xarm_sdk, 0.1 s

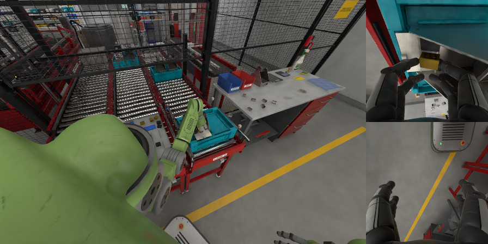R 354 -292 171, 0 0 -100, 0 100 0, 126, tips 18 -74 147, 18 74 147, -18 74 147, -18 -74 147. L 609 356 183, 34 -4 -94, 44 89 12, 31, tips 18 24 146, 18 -23 146, -18 -13 145, -18 12 145. Base. Head 43 46. Camera 92 56 838, 51 48 -72, 68 -73 0
right.set_servo_cartesian([354.1, -292.1, 170.9, 180.0, -0.1, -180.0])
right.set_gripper_position(850)
right.move_thumb(18.4, -73.8, 146.7)
right.move_index(18.4, 73.6, 146.7)
right.move_middle(-18.4, 73.6, 146.7)
right.move_ring(-18.4, -73.6, 146.7)
left.set_servo_cartesian([608.7, 355.5, 183.0, 172.9, 18.7, 151.5])
left.set_gripper_position(210)
left.move_thumb(18.4, 23.7, 146.1)
left.move_index(18.4, -23.4, 146.4)
left.move_middle(-18.4, -12.8, 144.7)
left.move_ring(-18.4, 12.4, 144.8)
base.move(0.0, 0.0, 0.0)
head.move(43.0, 45.8)

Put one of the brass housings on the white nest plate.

right.set_servo_cartesian([354.1, -291.9, 170.9, 180.0, 0.0, -180.0])
left.set_servo_cartesian([608.2, 356.5, 171.3, 172.9, 18.8, 151.4])
left.set_gripper_position(109)
left.move_thumb(18.3, 20.3, 145.7)
left.move_index(18.4, -16.2, 144.4)
left.move_middle(-18.4, -12.6, 144.8)
left.move_ring(-18.4, 12.2, 144.8)
base.move(0.0, 0.1, 0.0)
